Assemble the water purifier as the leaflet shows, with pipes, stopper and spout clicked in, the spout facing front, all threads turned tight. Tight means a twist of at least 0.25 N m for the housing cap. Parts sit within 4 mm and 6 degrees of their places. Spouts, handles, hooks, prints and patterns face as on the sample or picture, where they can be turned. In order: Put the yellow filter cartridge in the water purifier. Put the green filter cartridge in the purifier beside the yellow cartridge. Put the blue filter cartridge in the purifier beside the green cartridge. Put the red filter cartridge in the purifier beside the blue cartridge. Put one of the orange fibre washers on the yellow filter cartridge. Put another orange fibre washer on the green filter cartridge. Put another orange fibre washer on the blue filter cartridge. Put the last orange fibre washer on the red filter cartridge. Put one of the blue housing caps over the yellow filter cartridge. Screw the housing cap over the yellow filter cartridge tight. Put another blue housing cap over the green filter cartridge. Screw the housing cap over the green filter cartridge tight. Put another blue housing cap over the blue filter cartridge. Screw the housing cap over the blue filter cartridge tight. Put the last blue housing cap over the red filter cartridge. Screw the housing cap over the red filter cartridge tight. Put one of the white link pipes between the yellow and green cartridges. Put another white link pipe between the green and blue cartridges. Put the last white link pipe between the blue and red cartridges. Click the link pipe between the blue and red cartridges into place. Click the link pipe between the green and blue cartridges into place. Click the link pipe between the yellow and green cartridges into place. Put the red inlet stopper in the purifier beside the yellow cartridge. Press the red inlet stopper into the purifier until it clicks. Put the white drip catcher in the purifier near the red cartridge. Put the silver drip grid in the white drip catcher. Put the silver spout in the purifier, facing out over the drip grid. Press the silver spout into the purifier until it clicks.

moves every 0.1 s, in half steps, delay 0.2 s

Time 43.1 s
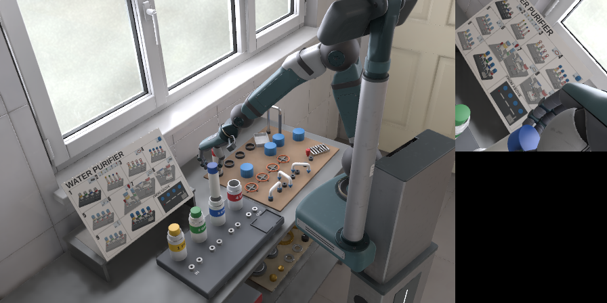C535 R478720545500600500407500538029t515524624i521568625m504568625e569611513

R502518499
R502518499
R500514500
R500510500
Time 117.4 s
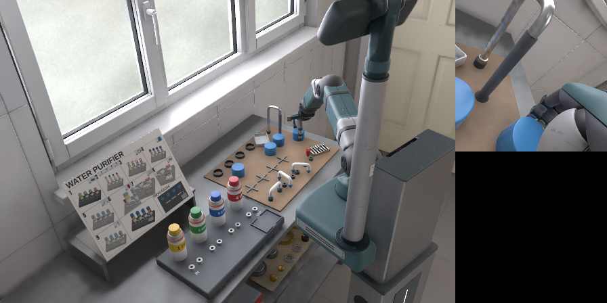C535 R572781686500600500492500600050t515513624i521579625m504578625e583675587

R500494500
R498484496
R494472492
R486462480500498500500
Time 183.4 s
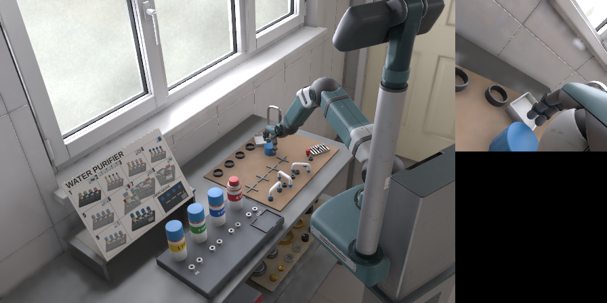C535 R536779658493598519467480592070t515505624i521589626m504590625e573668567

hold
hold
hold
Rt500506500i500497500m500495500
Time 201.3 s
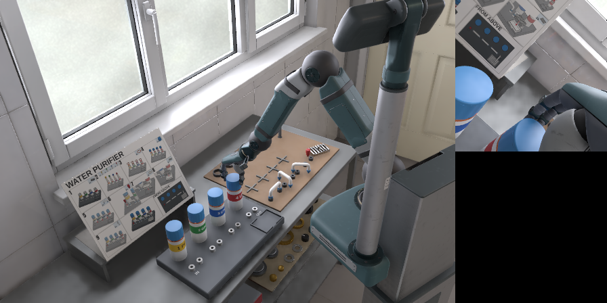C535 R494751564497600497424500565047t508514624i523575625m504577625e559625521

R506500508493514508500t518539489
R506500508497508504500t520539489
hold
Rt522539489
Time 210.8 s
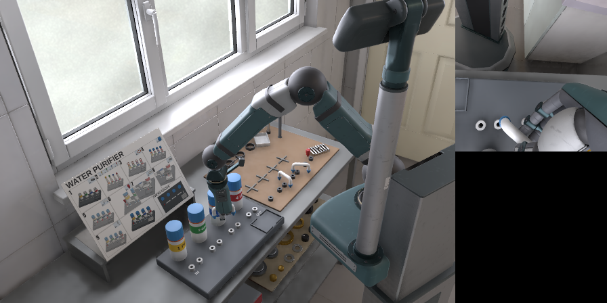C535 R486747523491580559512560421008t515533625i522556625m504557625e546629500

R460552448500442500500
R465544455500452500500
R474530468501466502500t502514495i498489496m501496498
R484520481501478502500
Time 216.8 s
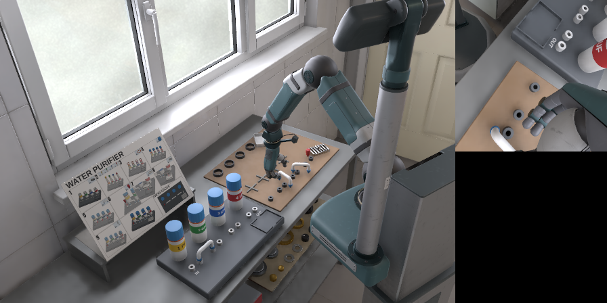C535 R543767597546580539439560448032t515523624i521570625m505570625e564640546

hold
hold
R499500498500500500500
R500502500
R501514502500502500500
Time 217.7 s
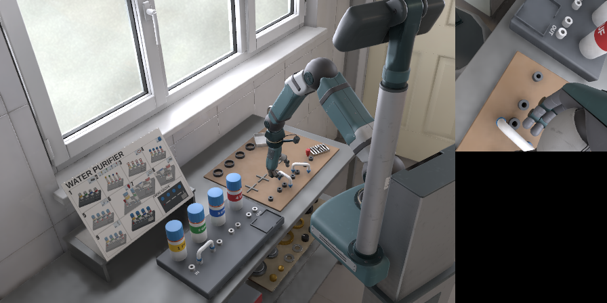C535 R545771600548580536437560451032t515523624i521570625m505570625e565643549

R504522505
R503510501
hold
hold
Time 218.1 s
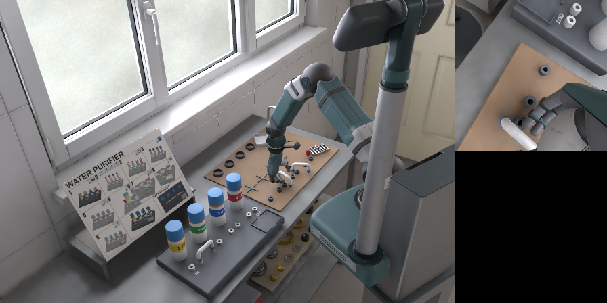C535 R546778601549580536436560452032t515523624i521570625m505570625e564648553

hold
Rt500505500i500496500m499496500
hold
Rt500505500i500496500m500496500
Rt500504500i500496500m500495500
Rt500504500i500496500
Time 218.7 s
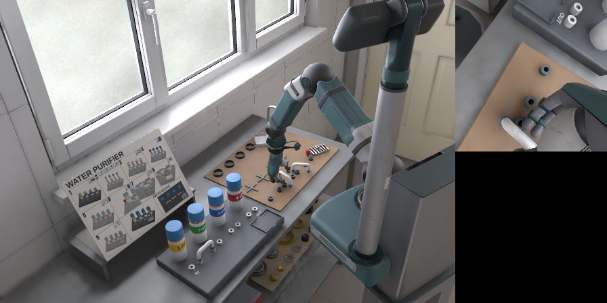C535 R546778601548580536436560452025t515527624i521567625m504567625e564648553

Rt500504500i500495500m500495500
Rt500504500i500495500m500495500
Rt500504500i500495500m500495500
Rt500504500i500495500m500495500
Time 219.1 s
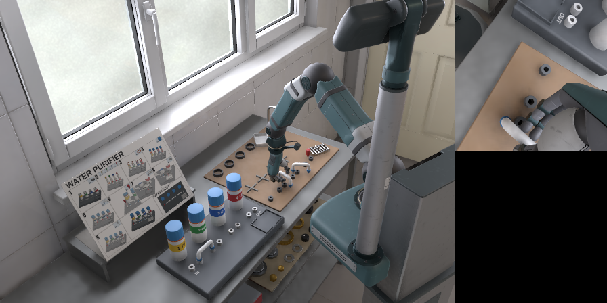C535 R546778601548580536436560452015t515532624i521562625m504562625e564648553

Rt500501500i500499500m500499500
Rt500506498i500497499m500499499
Rt501512496i499494497m500498498
Rt501514495i499492497m500496498
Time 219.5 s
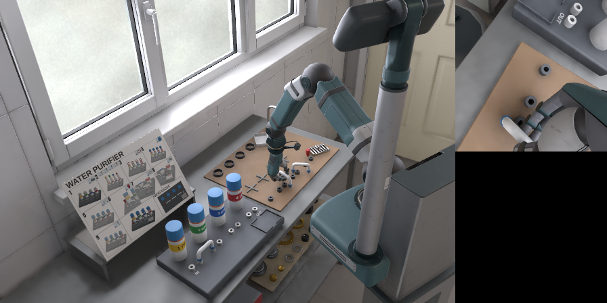C535 R546778601548580536436560452010t515533625i521558626m504558626e564648553

Rt501512496
R500498500t501512496i500491497m501495498
R500494500
R499486498
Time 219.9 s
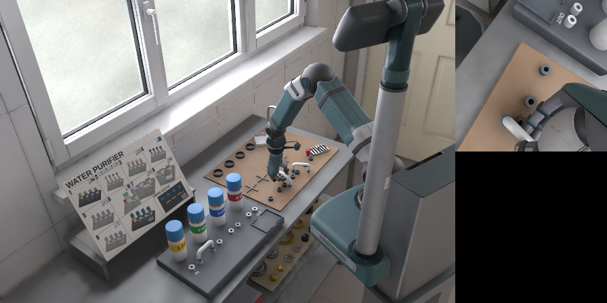C535 R546778601548580536436560452008t515536624i521558625m504559625e564648553

R496474495500498500500
R490462483500490500500
R480452468500480500500
R468444453500470500500
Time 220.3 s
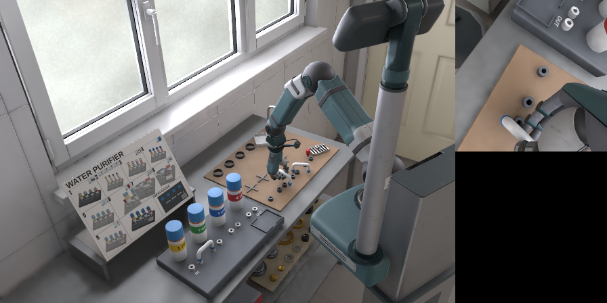C535 R545775601548580536436560452008t515536624i522558625m505559625e565646551

R457442439500462500500
R450440429500456500500
R448440425500452500500
R448440425499452498500
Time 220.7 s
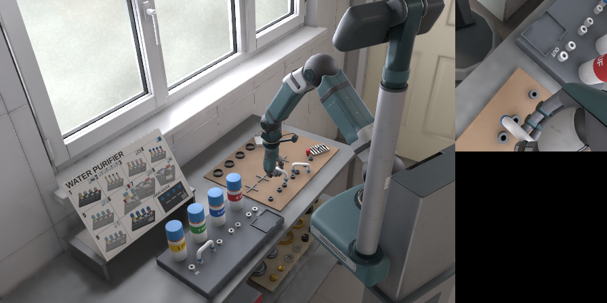C535 R538763591539580546448560439008t515536624i522558625m505559625e564636541

R448440425499452498500
R447444428500450500500
R447446428500450500500
R447458426499450498500
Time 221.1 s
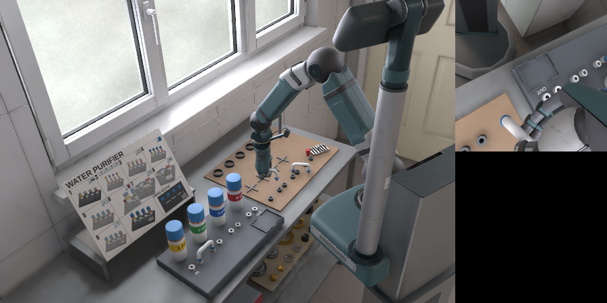C535 R526750575520580557474560425008t515536624i522558625m505559625e563625526

R448480425499450498500
R447504428500450500500
R446528430500450500500
R446548430500450500500
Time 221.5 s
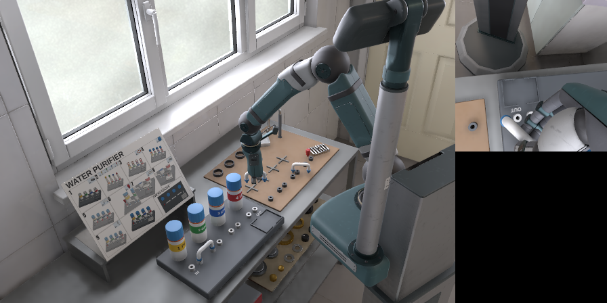C535 R515741560499580560501560420008t515536624i522558625m505559625e564620515

R446558430500452500500
R446558430500452500500
R448558429500452500500
R451556435500456500500
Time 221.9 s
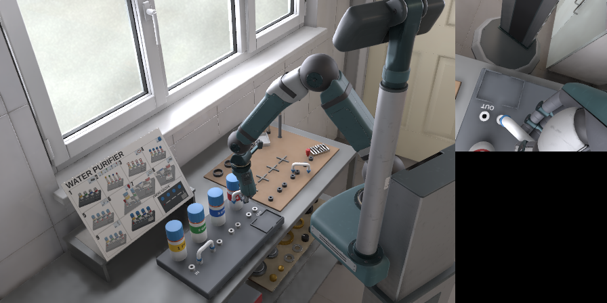C535 R501750542475580554534560428008t515536624i522558625m505559625e555624510

R455550444500462500500
R465538455501470502500
R479524470501480502500
R488512484500488500500
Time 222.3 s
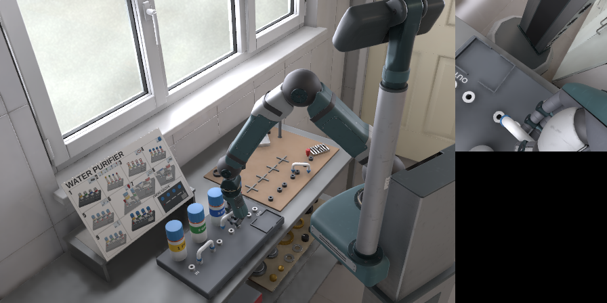C535 R489762527459580543556560443008t515536624i522558625m505559625e543632505

hold
hold
hold
hold
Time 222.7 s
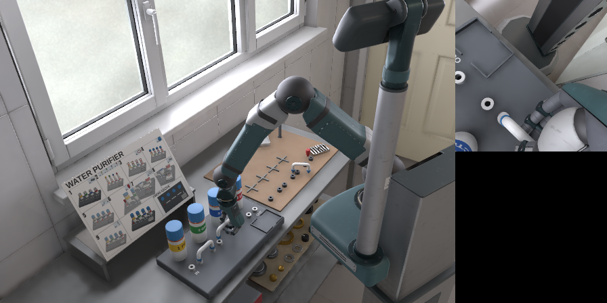C535 R486766522454580538562560449008t515536624i522558625m505559625e540635503

R500506500500498500500
R502512499
R503512501500498500500
R503512501
R502514499500498500500
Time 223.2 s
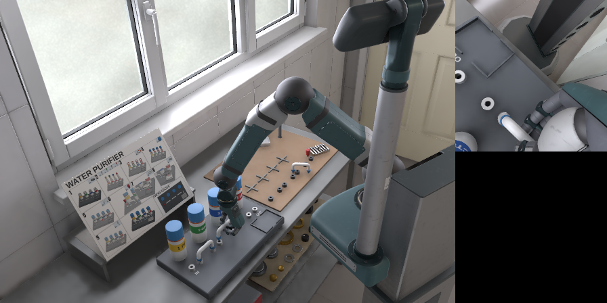C535 R486767522454580538562560449008t515536624i522558625m505559625e539635503

R500514500
R500512500
R500508500t502512496
R500504500
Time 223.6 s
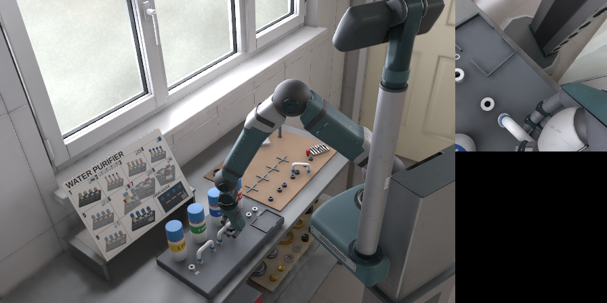C535 R486770522453580537563560450008t515536624i522558625m505559625e538637504

hold
hold
Rt501510497i499494498m500497499
Rt500503499i500498499m500499499
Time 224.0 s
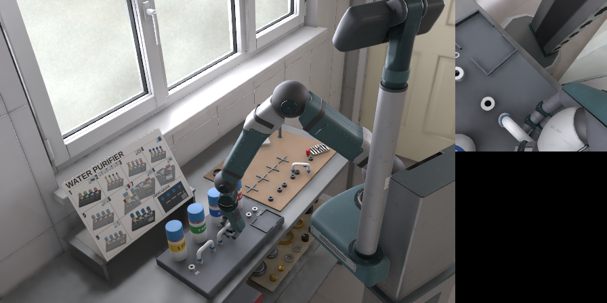C535 R486771523453580537563560450008t516535624i522557625m505558625e537638504

Rt500499500i500501500m500501500
Rt500497500i500503500m500503500
Rt500496500i500505500m500505500
Rt500489500i500512500m500511500
Rt500491500i500510500
Rt500495500
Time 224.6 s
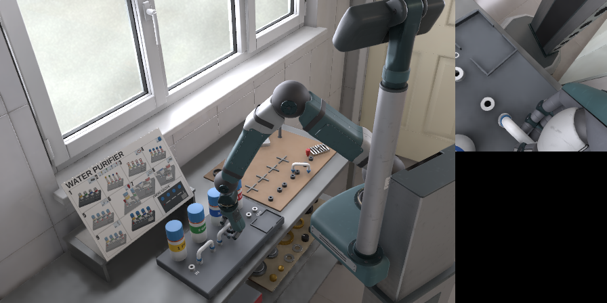C535 R486771522453580537563560450014t516531624i522560625m505561625e537638504

hold
hold
hold
R502494499
R504486498
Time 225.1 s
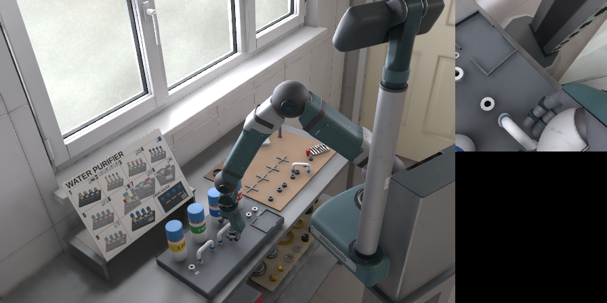C535 R486771522453580537563560450032t516523624i522570625m504570625e537638504

R508476498
R515468504500502500500
R527468518500506500500
R539474535500512500500
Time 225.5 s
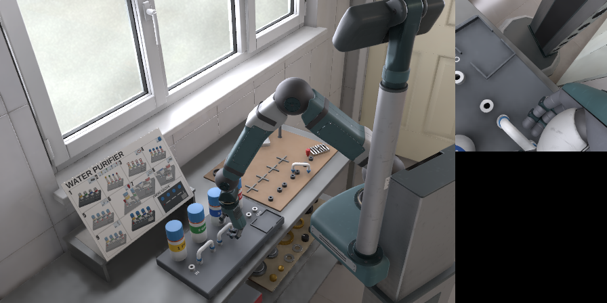C535 R487768522453580537563560450032t516523624i522570625m504570625e539636503

R549486552500516500500
R559496567500522500500
R563502576500526500500
R564504578500526500500
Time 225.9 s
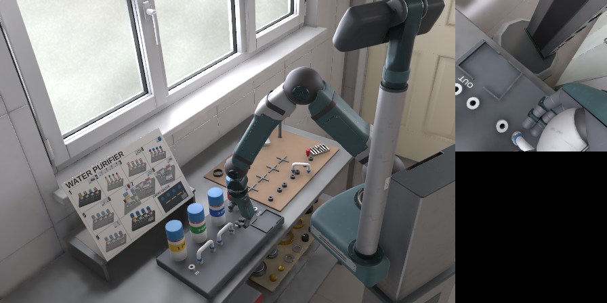C535 R497763531457580542557560444032t516523624i522570625m504570625e546630507

R564504578500526500500
R566504577500528500500
R565504580500530500500
R565504580500530500500
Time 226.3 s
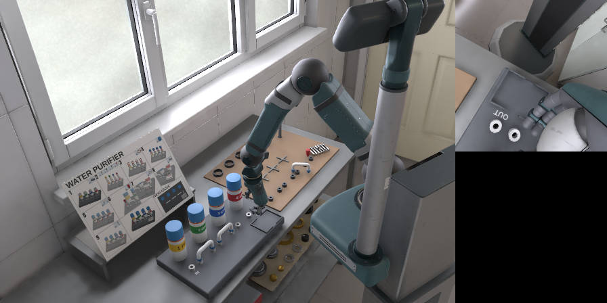C535 R509764547465580549547560435032t516523624i522570625m504570625e552629516

R564504578500528500500
R564502578500528500500
R564502578500528500500
R563504581500528500500
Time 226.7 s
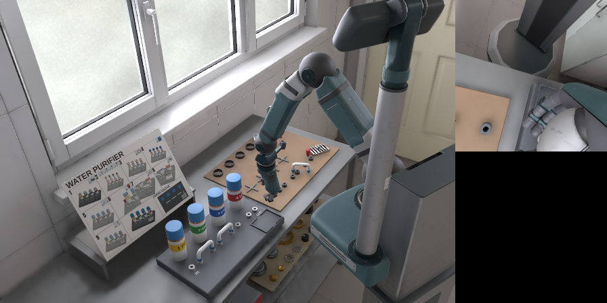C535 R526765567478580556529560426032t516523624i522570625m504570625e558629527

R563504581500528500500
R564504578500526500500
R564504578500526500500
R563502581500526500500
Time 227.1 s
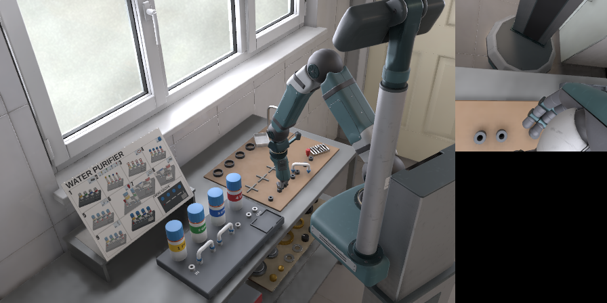C535 R541765585490580559513560421032t516523624i522570625m504570625e565631537

R563502581500524500500
R562504577500522500500
R556504571501520502500
R549502561503516501500
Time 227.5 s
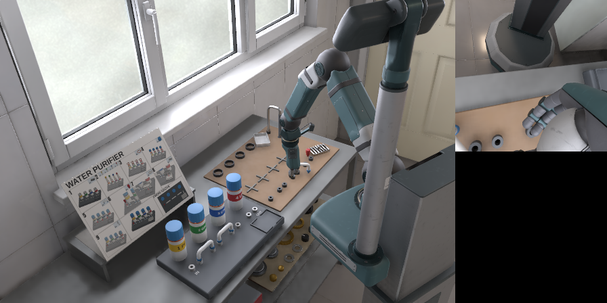C535 R555766603502580560498560420032t516523624i522570625m504570625e573635546

R533500542500512500500
R521500525500508500500
R511500513
hold
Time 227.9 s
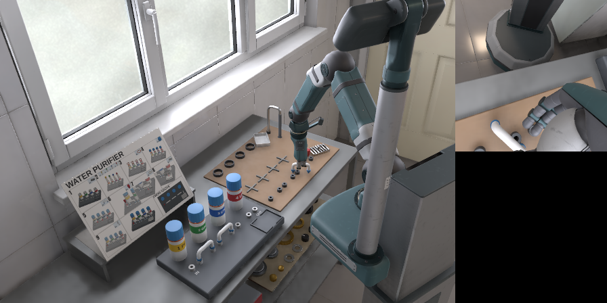C535 R565767614508580559489560421032t516523624i522570625m504570625e579640553

hold
hold
hold
R499512503
R498528505
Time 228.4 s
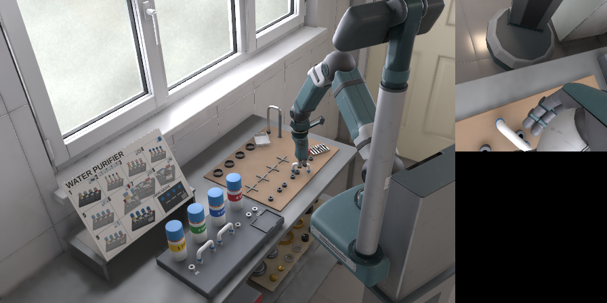C535 R566767615509580560488560421032t516523624i522570625m504570625e579640553

R500540509
R501546511
R502536508
R502522504
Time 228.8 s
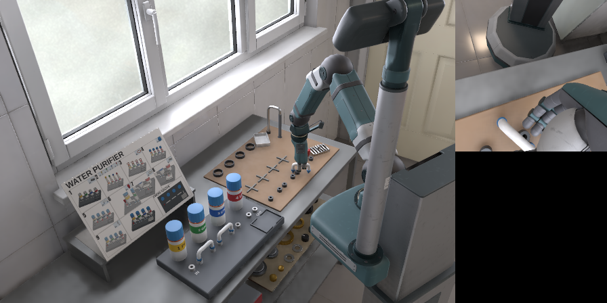C535 R566772616509580559488560421032t516523624i522570625m504570625e579644556

R501510502
hold
R500500500
hold
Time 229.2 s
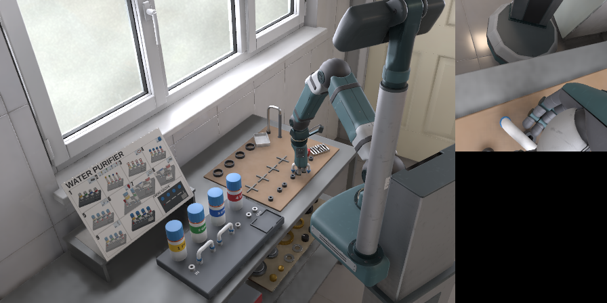C535 R566778618509580559488560421032t516523624i522570625m504570625e578648559

Rt500506500i500496500m500496500
hold
Ri500496500m500496500
Rt499504500i500496500m500496500
Rt499504500i500496500m500496500
Rt500504500i500496500m500496500
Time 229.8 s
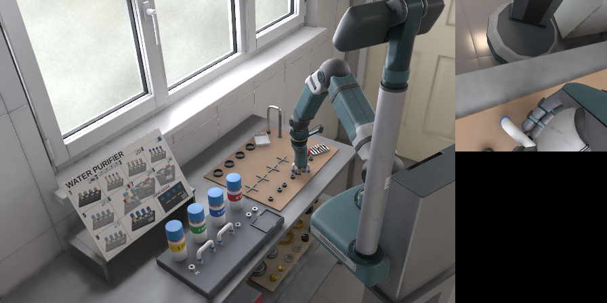C535 R566778618509580560488560421022t516529624i522566625m505566625e578648559

Rt500504500i500496500m500496500
Rt500504500i500496500m500496500
Rt500504500i500496500m500496500
Rt500500499i500495500m500495500
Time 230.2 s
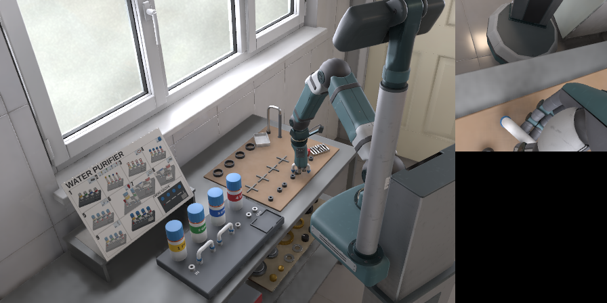C535 R566778618509580560488560421012t515534624i522561625m505561625e578648559

Rt500504498i499498499m500500499
Rt501510497i499496498m500499499
Rt501515495i499495497m500498498
Rt501513496i500493497
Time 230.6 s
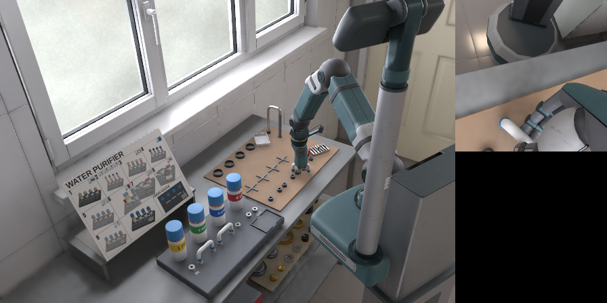C535 R566778618509580560488560421010t515534624i521559625m505559625e578648559

Rm500496498
R500496500
R500492500
R496484497
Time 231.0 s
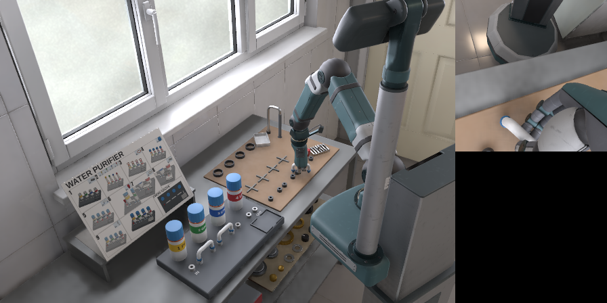C535 R566778618509580560488560421008t515536624i521559625m504559625e578648559

R494476492500498500500
R482472477500494500500
R470470461500488500500
R455476444500482500500
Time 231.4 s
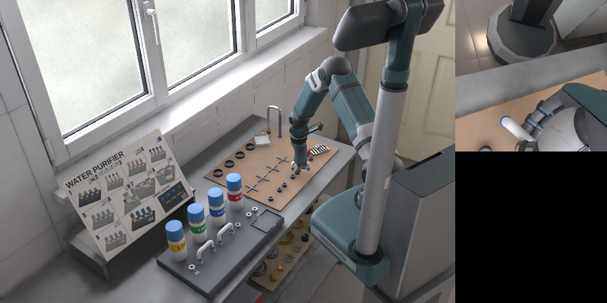C535 R565774616508580560489560421008t515536624i522559625m504559625e578646557

R445484431500476500500
R438488423500472500500
R436490422500472500500
R436490422499470498500
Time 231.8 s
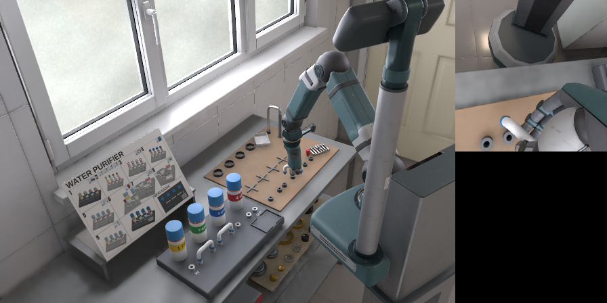C535 R554769603499580561502561420008t515536624i522559625m504559625e574638550

R436490422499470498500
R436490422500468500500
R436490422500468500500
R438490421499468498500
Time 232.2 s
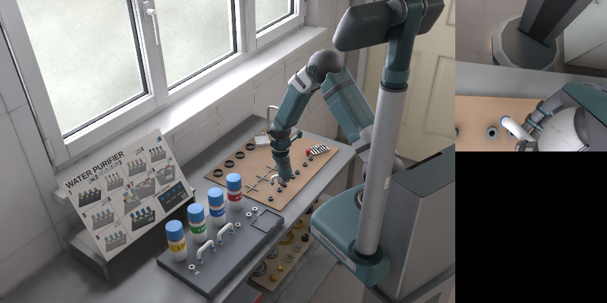C535 R539767585485580559519560423008t515536624i522559625m504559625e566633540

R436490422500468500500
R436492422500466500500
R436494422500466500500
R435498425500466500500
